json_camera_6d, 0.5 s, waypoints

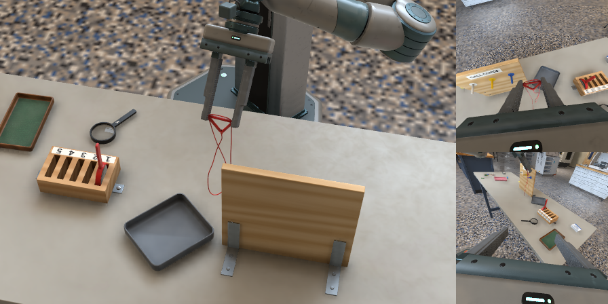R -456 -410 1760, 49 87 -6, -81 43 -41, 128. L -13 -65 1443, -22 97 13, -95 -25 21, 48. Camera 1322, 0 -65 -76
{"right": {"position": [-0.456, -0.410, 1.760], "rotation": [0.325, -0.250, -0.912, -0.807, 0.429, -0.405], "gripper": 0.128}, "left": {"position": [-0.013, -0.065, 1.443], "rotation": [-0.238, 0.075, -0.968, -0.945, -0.248, 0.213], "gripper": 0.048}}

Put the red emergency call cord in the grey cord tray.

{"right": {"position": [-0.456, -0.410, 1.761], "rotation": [0.325, -0.252, -0.912, -0.807, 0.429, -0.406], "gripper": 0.128}, "left": {"position": [-0.091, -0.054, 1.397], "rotation": [-0.277, 0.106, -0.955, -0.929, -0.283, 0.239], "gripper": 0.043}}
